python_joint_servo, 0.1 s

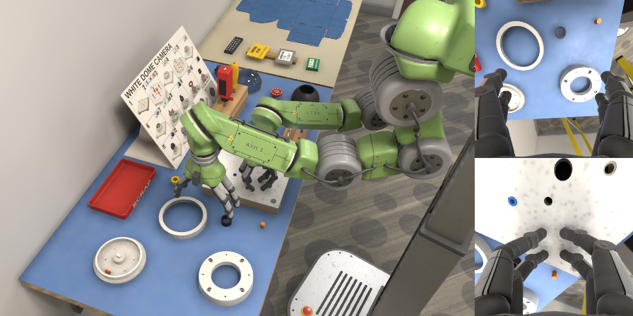R joints -47 13 15 74 145 118 -38, 392 170 52, 1 13 -99, -70 -71 -10, 17, tips 18 -17 147, 18 16 145, -18 16 146, -18 -16 146. L joints 30 -28 84 57 62 -150 41, 407 387 191, 0 -1 -100, -99 -17 0, 126, tips 18 74 147, 18 -74 147, -18 -74 147, -18 74 147. Torso joints 832. Base. Camera -27 900 1042, 38 -57 -72, -82 -57 2
right.servo_j([-0.823, 0.226, 0.263, 1.294, 2.530, 2.068, -0.658])
right.gripper.move(0.017)
right.move_thumb(0.018, -0.017, 0.147)
right.move_index(0.018, 0.016, 0.145)
right.move_middle(-0.018, 0.016, 0.146)
right.move_ring(-0.018, -0.016, 0.146)
left.servo_j([0.530, -0.481, 1.462, 0.996, 1.077, -2.610, 0.716])
left.gripper.move(0.126)
left.move_thumb(0.018, 0.074, 0.147)
left.move_index(0.018, -0.074, 0.147)
left.move_middle(-0.018, -0.074, 0.147)
left.move_ring(-0.018, 0.074, 0.147)
torso.move(0.832)
base.move(0.000, 0.000, 0.000)

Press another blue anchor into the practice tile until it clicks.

right.servo_j([-0.820, 0.236, 0.242, 1.276, 2.555, 2.026, -0.641])
right.gripper.move(0.018)
right.move_index(0.018, 0.017, 0.146)
left.servo_j([0.530, -0.471, 1.457, 0.989, 1.076, -2.608, 0.714])
